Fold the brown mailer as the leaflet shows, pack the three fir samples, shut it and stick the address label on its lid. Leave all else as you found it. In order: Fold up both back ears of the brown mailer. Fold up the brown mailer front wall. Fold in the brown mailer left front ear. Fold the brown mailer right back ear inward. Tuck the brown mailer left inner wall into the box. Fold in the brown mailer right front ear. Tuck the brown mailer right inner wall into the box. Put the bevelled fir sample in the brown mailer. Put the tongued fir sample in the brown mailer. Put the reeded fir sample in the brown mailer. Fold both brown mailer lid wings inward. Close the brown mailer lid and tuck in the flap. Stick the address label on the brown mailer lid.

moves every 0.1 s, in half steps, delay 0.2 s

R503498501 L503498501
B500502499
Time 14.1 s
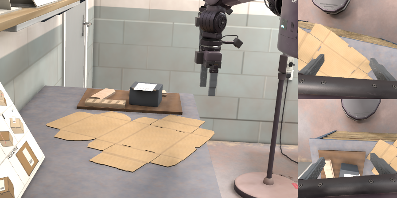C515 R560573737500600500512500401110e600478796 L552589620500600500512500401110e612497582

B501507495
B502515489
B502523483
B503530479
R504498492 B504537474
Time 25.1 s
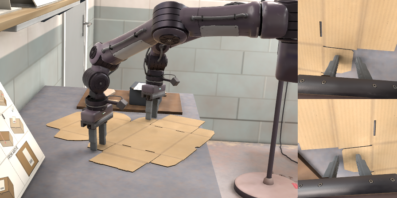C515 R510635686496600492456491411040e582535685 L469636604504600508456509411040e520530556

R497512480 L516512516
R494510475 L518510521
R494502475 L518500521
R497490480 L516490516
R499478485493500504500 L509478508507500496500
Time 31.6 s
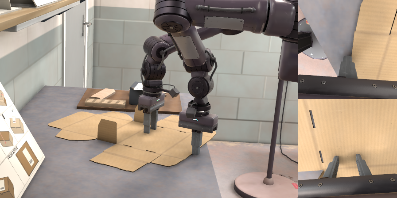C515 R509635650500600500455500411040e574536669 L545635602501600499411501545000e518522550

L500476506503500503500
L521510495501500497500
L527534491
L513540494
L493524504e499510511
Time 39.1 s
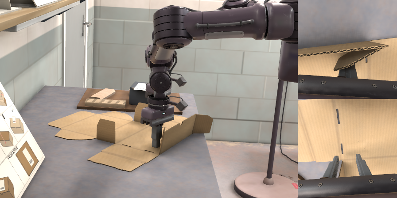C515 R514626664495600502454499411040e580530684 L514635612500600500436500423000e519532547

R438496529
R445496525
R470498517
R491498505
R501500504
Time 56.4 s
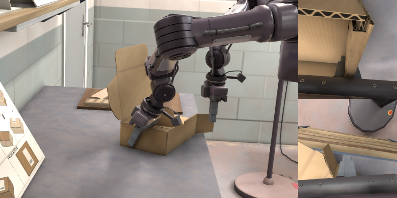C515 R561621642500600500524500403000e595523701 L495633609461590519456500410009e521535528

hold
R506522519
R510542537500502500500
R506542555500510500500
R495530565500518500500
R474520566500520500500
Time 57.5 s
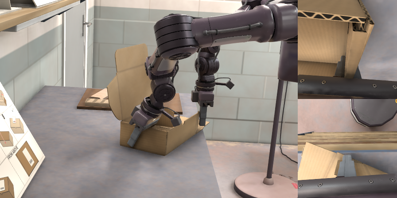C515 R553631662500600499505499400000e601526705 L495633609460590519456500410009e521536528

R442478460501522502500
R454484446500522500500
R473496437500520500500e458504457
R491508436500518500500
R507512439500516500500
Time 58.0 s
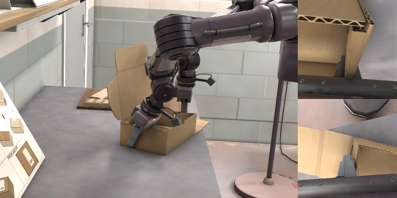C515 R537626655500600500484500401000e590527696 L495633609461590519456500410009e521536528

R516508453500514500500
R506482494501512502500
R496456537500508500500
R496434556498506501500e524456534
R505428558498506501500e530436532
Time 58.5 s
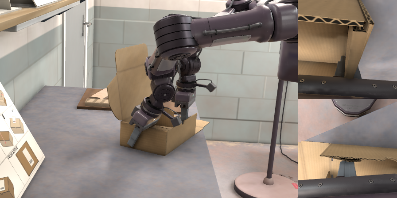C515 R537626643500600500470500405000e585529690 L495633609461590520456500410009e521535528

R516450573500506500500e540448537
R524482591500506500500
R530500602499506498500
R531502604499506498500
R530506602500508500500
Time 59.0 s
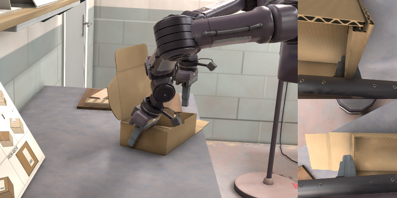C515 R540613664500600500464500407000e599518704 L495633609461590520456500410009e521536528

R529512598502508499500e553496531
R526530590502506499500
R523550581500506500500
R518558566500506500500
R512550549
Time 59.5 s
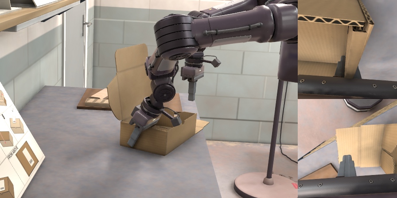C515 R548618691500600500458500409000e613520712 L495633609461590519456500410009e521536528

R508528525502502499500
R503508508
hold
hold
hold
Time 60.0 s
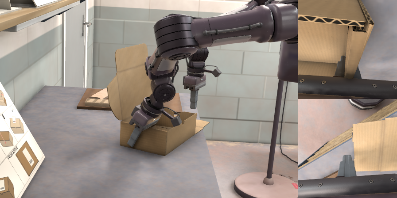C515 R550627700500600500456500410000e614523713 L495633609460590519456500410009e521536528

hold
hold
R501500497
hold
R499500498
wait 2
R496524501 L499520503504500507495
R492546503500502500500 L499522503
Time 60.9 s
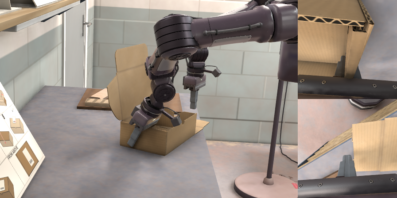C515 R550627700500600500456500410000e614523713 L495633609460590519456500410009e521536528

R492546503
R494532500
R496518493
R494506487
R492502484
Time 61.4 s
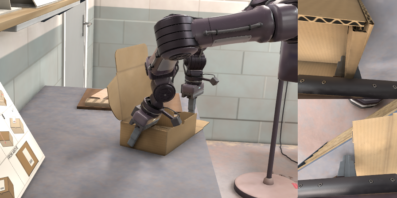C515 R549636700500600500455500411000e611528711 L495633609460590519456500410009e521536528

R490500484498500501500
R494492487493500504500
R495484491487500506500
R494478489479498511500
R494474487470498517500
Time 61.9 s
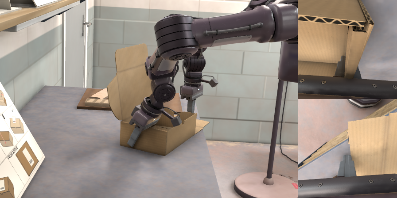C515 R548636698499600499454499411000e610528711 L495633609460590519456499410009e521536528

R490468484466500518500
R489468480466500518500
R487470473468498517500
R483474470470498517500
R482478464470500517500
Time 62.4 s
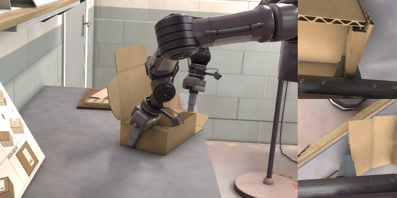C515 R547629697487596474456471415000e622528715 L495633609460590519456499410009e521536528

R481484462469500515500
R482488466475500513500
R484488472480500511540
R487476473484500508540e503500501
R487464475487500506540e503492503
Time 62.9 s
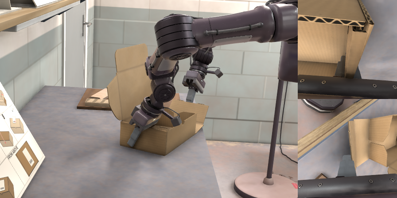C515 R543623689475583450462444426000e628532716 L495633609460590519456499410009e521536528

R485458473491500505540
R484458472495500504540
R482466466498500501540
R478474461500500500540
R477482457500500500539
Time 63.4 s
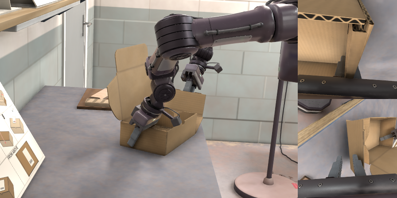C515 R539613681470576441466434433039e630530717 L495633609460590519456500410009e521536528

R476488455504500499500
R476498453507500496500
R476510455513500494500
R480518460521502493500e456492487
R482522466528502495500
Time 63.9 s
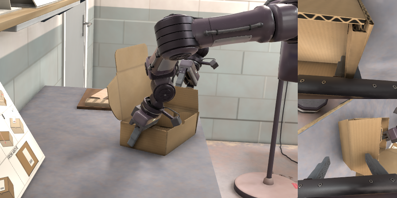C515 R534610671471578444465437431085e625530716 L495633609460590519456499410009e521536528

R483522474531504498500
R484520478530504502480
R485518482529504505500
R485516480527504506500
R482520479524504509500
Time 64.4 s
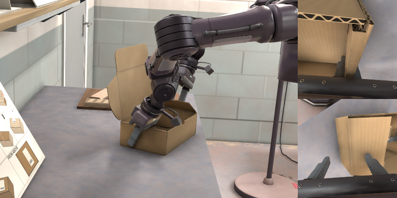C515 R529615662472589465461456419085e614529712 L495633609460590519456499410009e521536528

R483526480521506512500
R489528491518506515500
R494526500518504515500
R499524509524504509500
R501522510528506503500e466500480
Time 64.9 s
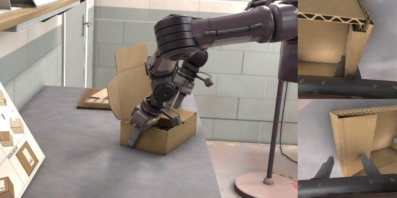C515 R525620658461591486461470413066e608531709 L495633609460590519456500410009e521536528

R501526510528506501500e459500474
R501532510527506499500
R501532510527506497500
R503528509525506498500
R503518508515504499500
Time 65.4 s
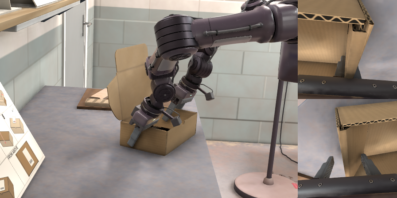C515 R525628660457589512457491410066e598533703 L495633609460590519456500410009e521536528

hold
hold
R501500502500500500460
R500500500500500500460
R498500501502500499460
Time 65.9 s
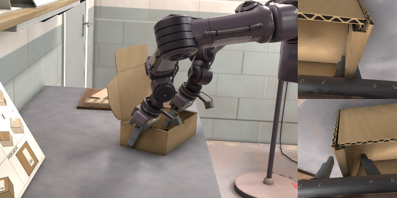C515 R525631661457588521455499411066e596535700 L495633609460590519456500410009e521536528

hold
R501500502500500500460
R502500506500500500460
L498522494
hold
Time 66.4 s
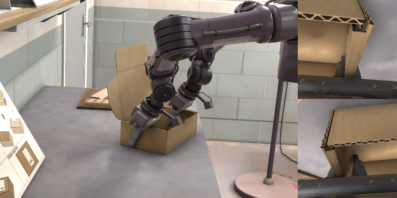C515 R525631660457588520456499410028e595535700 L495633610461590520455500411009e521536529

hold
R504502507
hold
hold
R501508497499500498497
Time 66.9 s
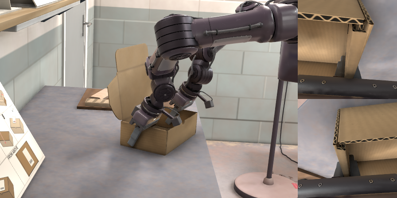C515 R525630662457588521455499411009e596534701 L495633610461590520455500410009e521536528

R502514499
R502524499
R502532499
R502542499499500498507
R502548499499500498507
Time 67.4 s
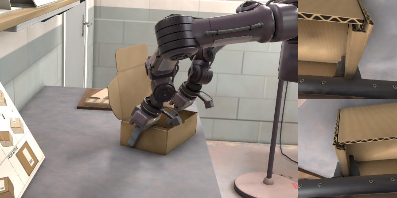C515 R525630662458588521455500411009e596535700 L495633610461590520455500410009e521536529

hold
R500534500
R498534501501500504500
hold
hold
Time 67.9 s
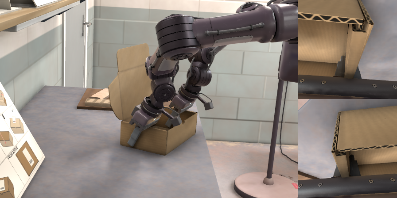C515 R526633662460589520455500411009e595536700 L495633610461590520455500410009e521536529

R498532501501500504525 L498522494503500508525
hold
hold
hold
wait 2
R499528503 L499522496
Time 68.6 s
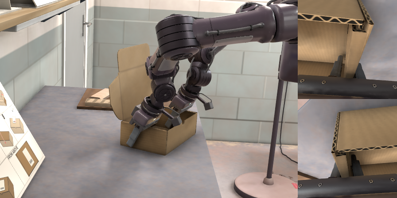C515 R526633661460589520455500411025e595536700 L495633610460590520456500410029e521536529

R499504503e500496500 L499498496
R497474503e502482506 L501468497
R496438501e505470509 L500432500
R504414499502500506540e508460512 L506410500503502503506
R514412510501498502540e517454518 L518416492500506500500
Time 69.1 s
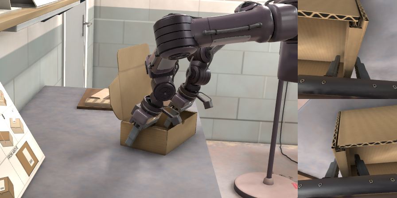C515 R525631662460590520455500411034e596534700 L494631610459589519456499410034e521535528

R520426529501492497540 L526434478494512496500
R529456560501484491540 L533460461490520491500
R538486587500478487532 L542486444485528488500
R543498597499476485500 L547496438483532487500
R546496599499474485500e579488535 L550496437483532487500e516484459
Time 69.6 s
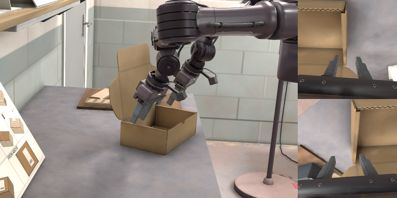C515 R529612669460590518461501408064e604523707 L499612605464591521447499415040e522526519

R547496596499474485500e573486524 L552494434485532486500
R547496596499474485500e563488517 L551496432485532486500
R547498596499474485500e553492512 L549498433485532486500
R546498599501476485500e542490507 L549498433482532485500
R546496599501476485500 L548496435482532485500
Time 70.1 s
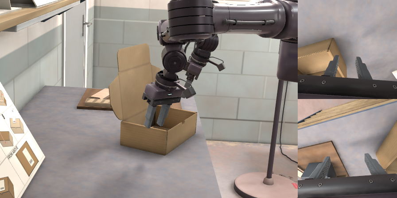C515 R542610698471595508487505401082e630520717 L514610585483597515422495438040e529522503

R546496599499474485500 L548496435483530487500
R545496597499474485500 L545494439485528488500
R547496596501474485500 L542496444485526488500e511488484
R547496596501474485500 L526498466491516492500e503486497
R545498597501474485500 L509500489
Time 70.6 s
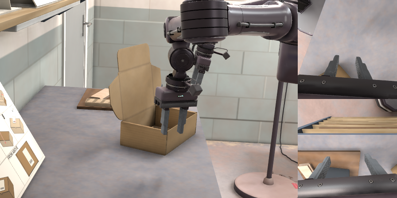C515 R553610723482598502510504401082e636518718 L525609570497600504408498461040e534522496

R545498597501474485500
R545494597502474487500
R541494583500478487500
R535496566501482489500
R521498537502488493500
